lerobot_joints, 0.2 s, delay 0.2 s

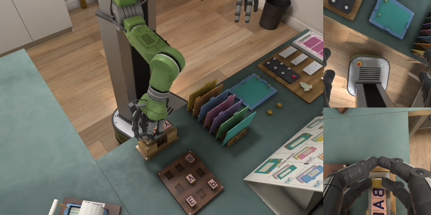R joints 29 -26 21 108 12 -110 -157, 292 -432 116, -4 -45 -89, -95 31 -11, 0, tips 18 -5 146, 18 8 146, -18 13 147, -18 -15 147. L joints 5 -48 52 119 142 137 -133, 347 161 257, 28 -21 -94, 10 -97 24, 126, tips 18 74 147, 18 -74 147, -18 -74 147, -18 74 147. Torso joints 827. Base. Camera 559 -724 805, -33 49 -81, 82 57 1
{"right_j1.pos": 29.0, "right_j2.pos": -25.9, "right_j3.pos": 20.5, "right_j4.pos": 107.7, "right_j5.pos": 11.5, "right_j6.pos": -110.4, "right_j7.pos": -156.6, "right_grip.pos": 0, "right_thumb_x.pos": 18.4, "right_thumb_y.pos": -5.0, "right_thumb_z.pos": 145.9, "right_index_x.pos": 18.4, "right_index_y.pos": 7.9, "right_index_z.pos": 146.1, "right_middle_x.pos": -18.4, "right_middle_y.pos": 13.3, "right_middle_z.pos": 146.7, "right_ring_x.pos": -18.4, "right_ring_y.pos": -15.0, "right_ring_z.pos": 146.8, "left_j1.pos": 4.6, "left_j2.pos": -48.3, "left_j3.pos": 52.2, "left_j4.pos": 119.3, "left_j5.pos": 142.2, "left_j6.pos": 136.8, "left_j7.pos": -132.6, "left_grip.pos": 100, "left_thumb_x.pos": 18.5, "left_thumb_y.pos": 74.0, "left_thumb_z.pos": 146.6, "left_index_x.pos": 18.4, "left_index_y.pos": -74.1, "left_index_z.pos": 146.5, "left_middle_x.pos": -18.4, "left_middle_y.pos": -74.1, "left_middle_z.pos": 146.5, "left_ring_x.pos": -18.4, "left_ring_y.pos": 74.1, "left_ring_z.pos": 146.5, "t1.pos": 827.0, "forward.pos": 0.0, "left.pos": 0.0, "turn_left.pos": 0.0}

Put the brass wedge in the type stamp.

{"right_j1.pos": 30.0, "right_j2.pos": -28.5, "right_j3.pos": 19.0, "right_j4.pos": 110.2, "right_j5.pos": 9.5, "right_j6.pos": -102.8, "right_j7.pos": -159.0, "right_grip.pos": 0, "right_thumb_x.pos": 18.4, "right_thumb_y.pos": -2.5, "right_thumb_z.pos": 144.7, "right_index_x.pos": 18.4, "right_index_y.pos": 4.2, "right_index_z.pos": 144.5, "right_middle_x.pos": -18.4, "right_middle_y.pos": 7.4, "right_middle_z.pos": 144.7, "right_ring_x.pos": -18.4, "right_ring_y.pos": -9.2, "right_ring_z.pos": 145.0, "left_j1.pos": 4.5, "left_j2.pos": -48.2, "left_j3.pos": 52.2, "left_j4.pos": 119.2, "left_j5.pos": 142.2, "left_j6.pos": 136.8, "left_j7.pos": -132.6, "left_grip.pos": 100, "left_thumb_x.pos": 18.5, "left_thumb_y.pos": 74.0, "left_thumb_z.pos": 146.6, "left_index_x.pos": 18.4, "left_index_y.pos": -74.1, "left_index_z.pos": 146.5, "left_middle_x.pos": -18.4, "left_middle_y.pos": -74.1, "left_middle_z.pos": 146.5, "left_ring_x.pos": -18.4, "left_ring_y.pos": 74.1, "left_ring_z.pos": 146.5, "t1.pos": 827.0, "forward.pos": -0.1, "left.pos": 0.0, "turn_left.pos": 0.0}
